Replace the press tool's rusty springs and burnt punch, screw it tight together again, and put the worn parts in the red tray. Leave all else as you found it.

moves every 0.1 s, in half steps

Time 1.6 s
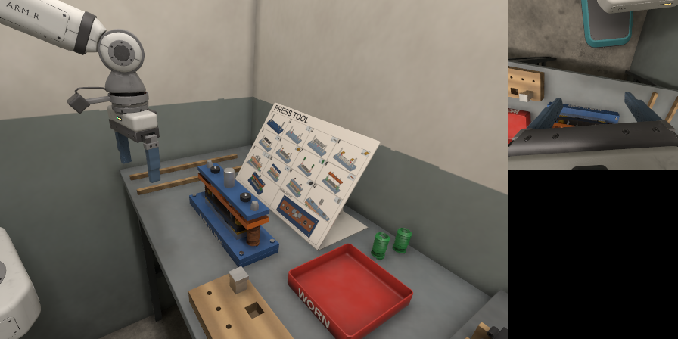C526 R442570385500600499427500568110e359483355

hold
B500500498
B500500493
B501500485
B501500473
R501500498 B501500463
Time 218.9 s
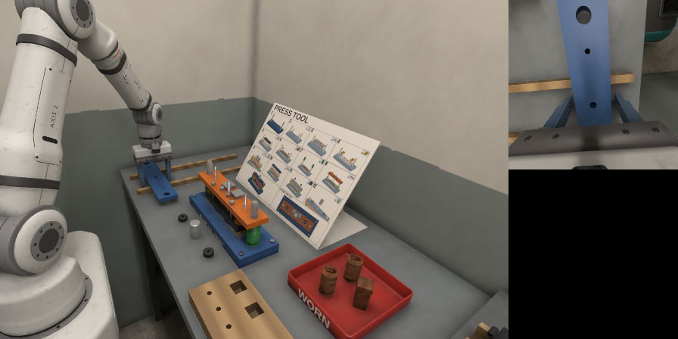C526 R423620463500600500415500448075e412497397

R500500500500500500460
R500500500500500500460
R500500500500500500460
R500500500500500500460
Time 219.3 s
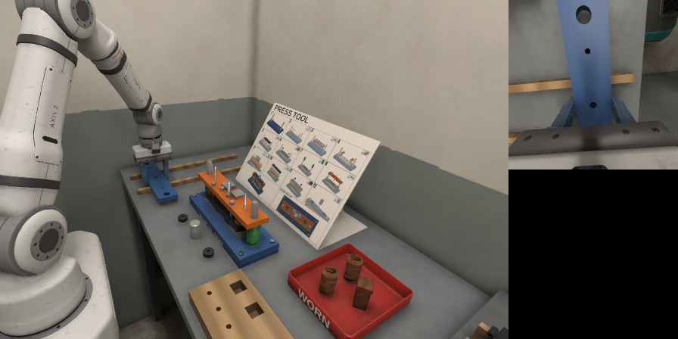C526 R423620463500600500415500448058e412497397

R500500500500500500490
R500500500500500500490
R500500500500500500490
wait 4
R500482500
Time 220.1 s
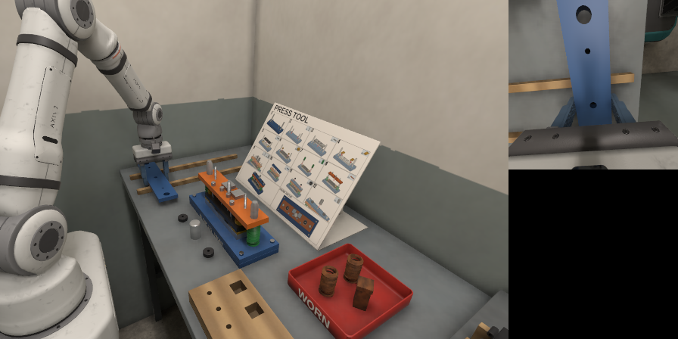C526 R423620463500600500415500448058e412497397

R501464498
R504434498
R510406493
R518398486
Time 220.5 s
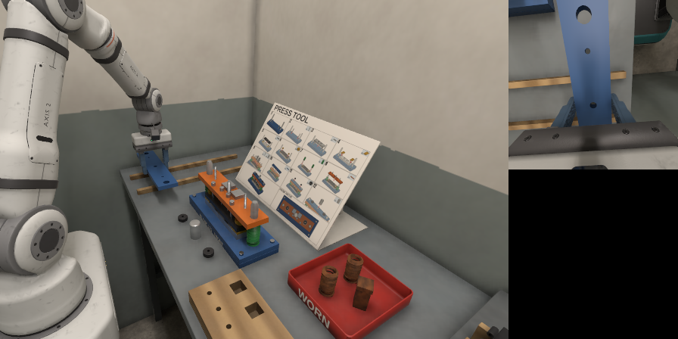C526 R424607462500600499415500448058e411493391

R529404477
R539418467
R550426460
R557438453
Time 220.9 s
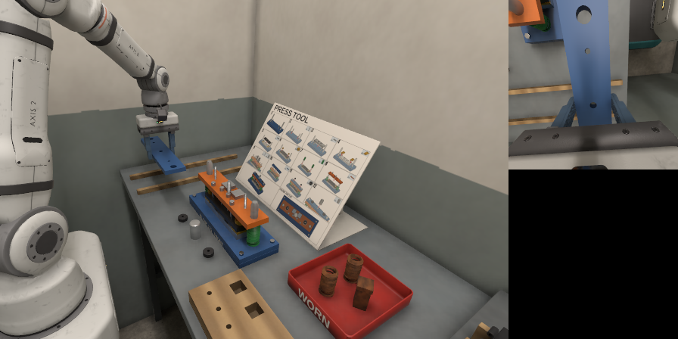C526 R432593455500600499415500448058e411488378

R562448449
R566460444
R569466444
R571474441
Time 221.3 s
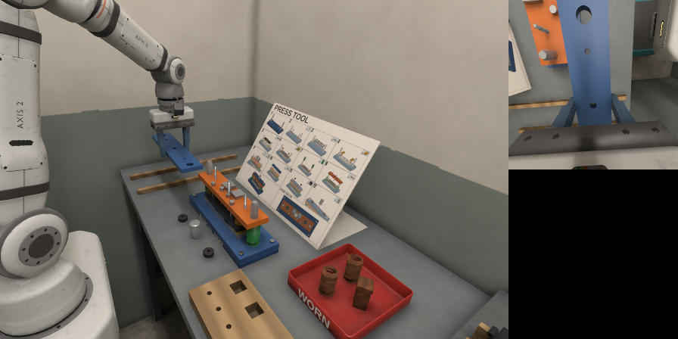C526 R447585443500600500415500448058e413485368

R571480441
R571484441
R573486442
R574488440
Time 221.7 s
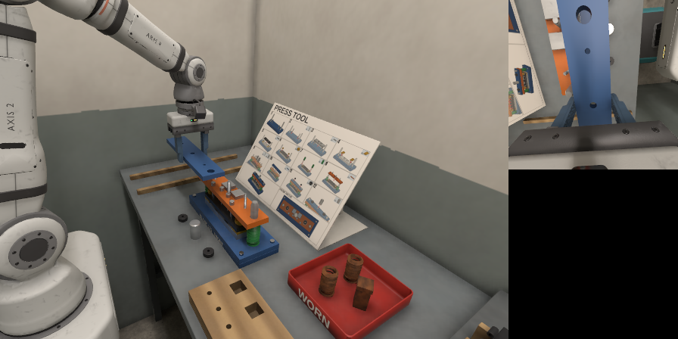C526 R461584432499600500415499448058e414485363

R574490440
R571490441
R571490441
R570492442
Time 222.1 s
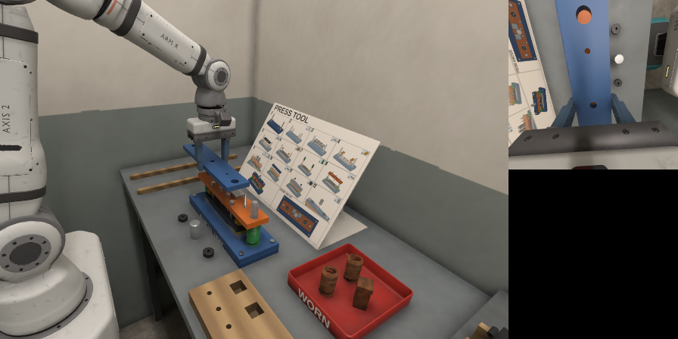C526 R478583418499600500415499448058e417484361

R565496446
R550500460
R535502473
R518500486
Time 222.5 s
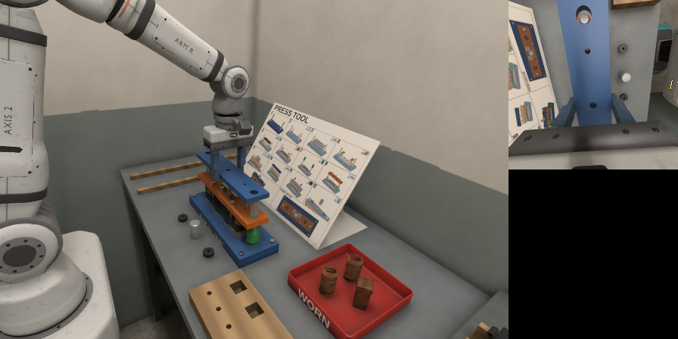C526 R487585410499600500415499448058e421485360

R506496495501500498500
R498492499
hold
hold
hold
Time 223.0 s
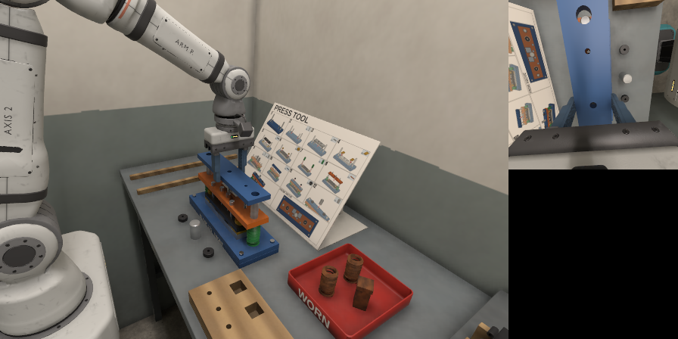C526 R487586410500600500415500448058e421485360

R498494499
R497498500
R497502500
R498502499
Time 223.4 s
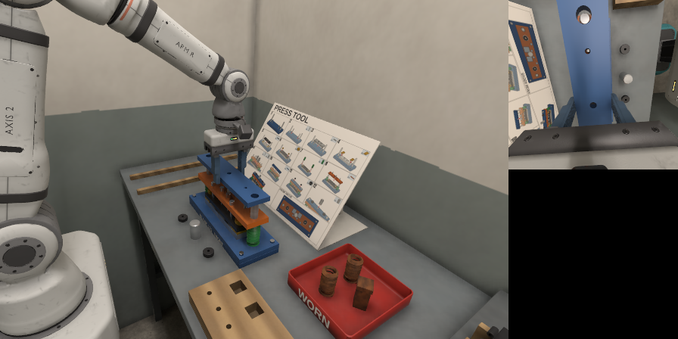C526 R487587410500600500415500448058e422485361

R498502499
R498502499
hold
hold
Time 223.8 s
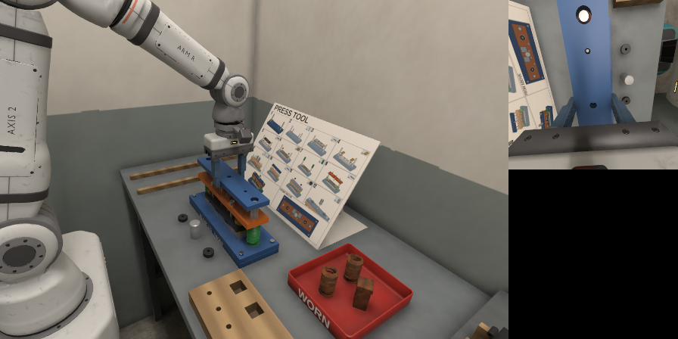C526 R487589410500600500415500448058e423486361

hold
hold
R500498500
R498504499
R498508499
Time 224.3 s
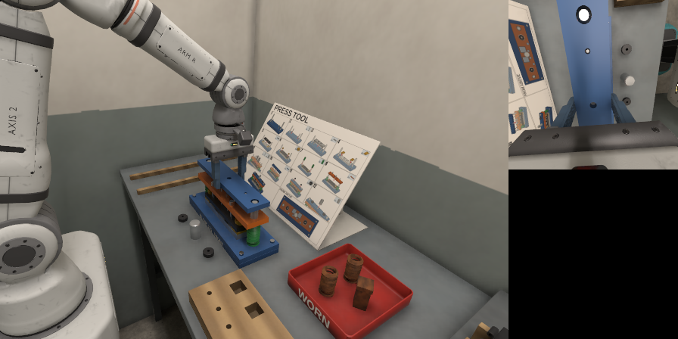C526 R487591410500600500415500448058e423486362

R498508499
R498506499
R498506499
R498508499
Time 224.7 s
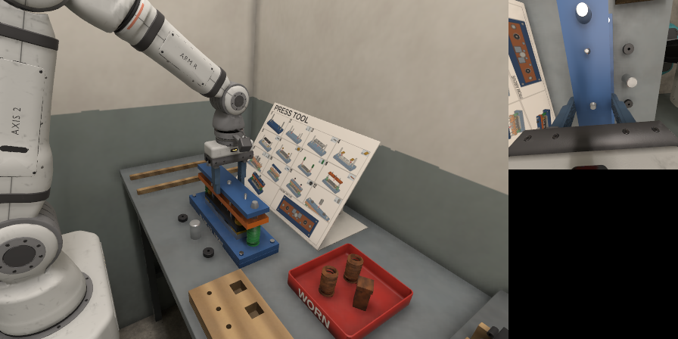C526 R487594410500600500415500448058e424486363

R498508499
hold
R500498500
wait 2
R500506500500500500516
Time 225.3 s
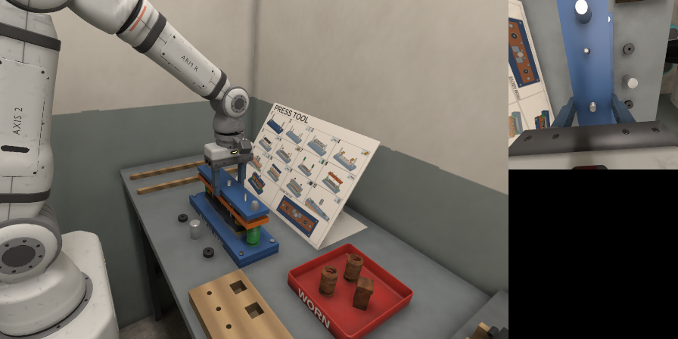C526 R487595410500600500415500448058e425486363

hold
hold
hold
R498502499
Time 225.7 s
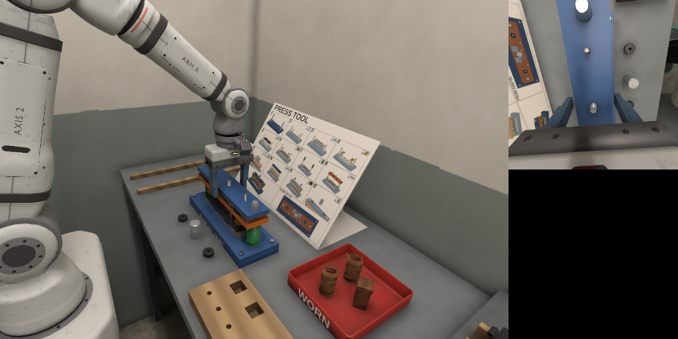C526 R487596410500600500415500448074e426487364

hold
hold
hold
R500484500
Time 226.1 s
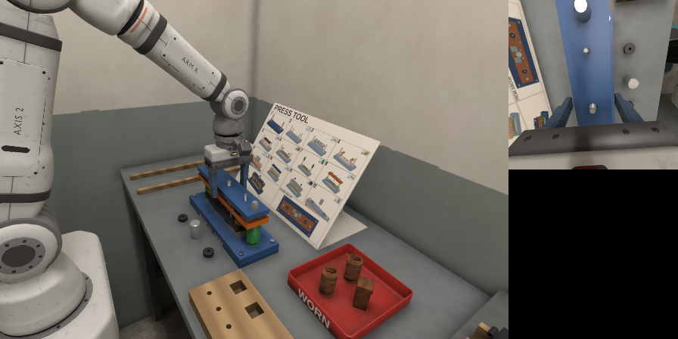C526 R487596410500600500415500448074e426487364

R500466500500502500468
R496448502500510500500
R489442502500518500500
R470448503500526500500
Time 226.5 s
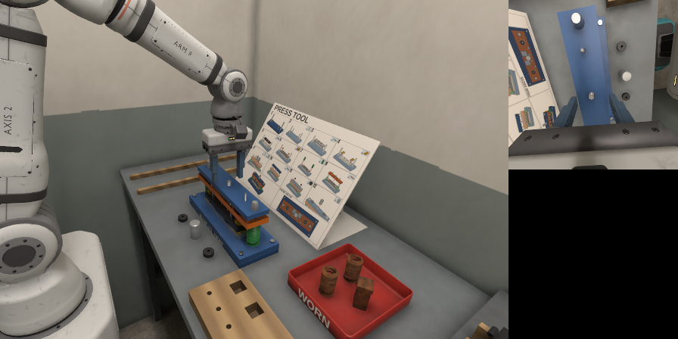C526 R486585410500600500410500456052e421485361

R452464504500532500500
R438484506500534500500
R434500508500536500500
R434512508500536500500
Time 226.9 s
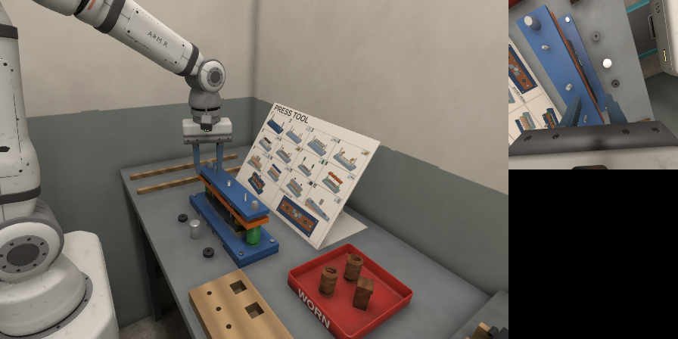C526 R473583412501600500402501480042e413483355

R435522507500536503500
R441534506500536503500
R450544508500534500500
R459552505500534500500
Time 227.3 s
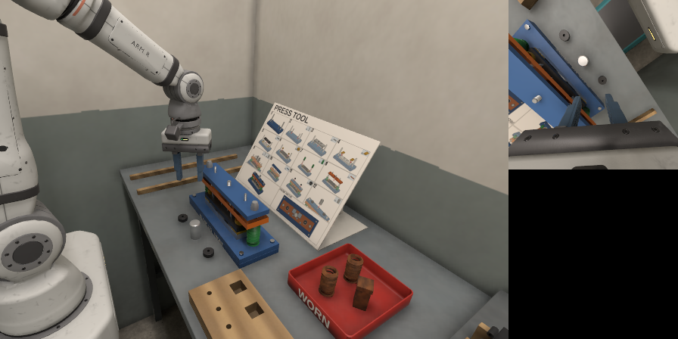C526 R461591413501600500400501506042e409483354

R468558503502536501500
R476564502502536501500
R482566501499536502500
R489566502499536502500
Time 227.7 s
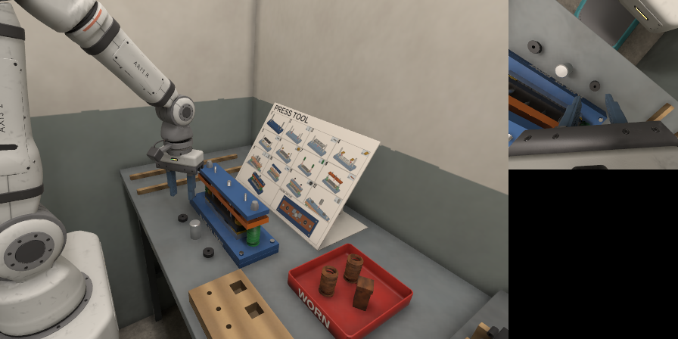C526 R456605414500600499405500533042e413484359

R494564501500534500500
R496554499500534500500
R497540500502532501500
R500522500503520500500
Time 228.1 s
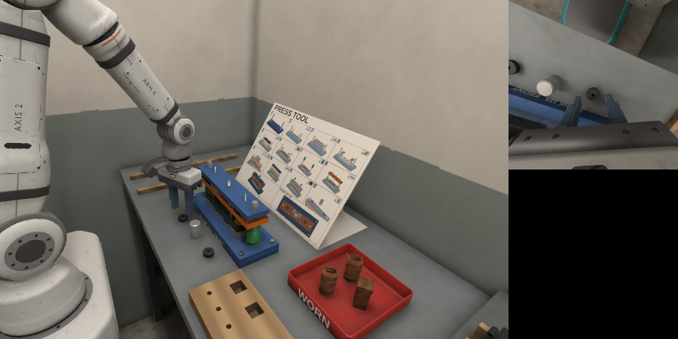C526 R455615414499600500416500554042e418486366

R500506500501508498500
hold
hold
R501508498
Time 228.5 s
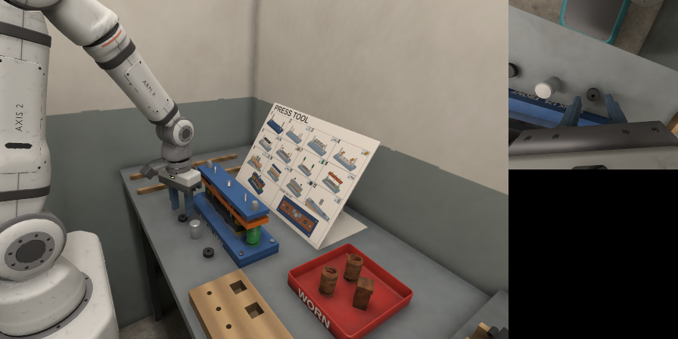C526 R455615414500600500417500555042e419486367

R500516497
R498520499
R498518499
R498518499
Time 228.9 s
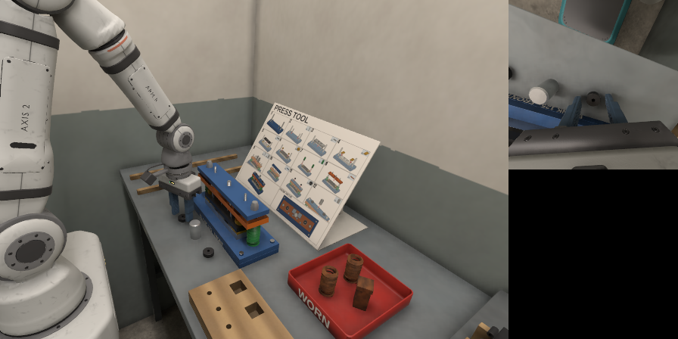C526 R455620413500600500417500555042e421487369

R500520500
R500514500
hold
hold
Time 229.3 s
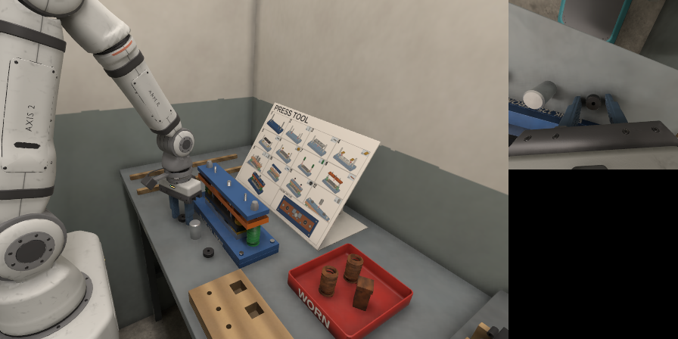C526 R455622413500600500417500555042e422488371

R500498500500500500460
R500500500500500500460
R500500500500500500460
R500500500500500500463
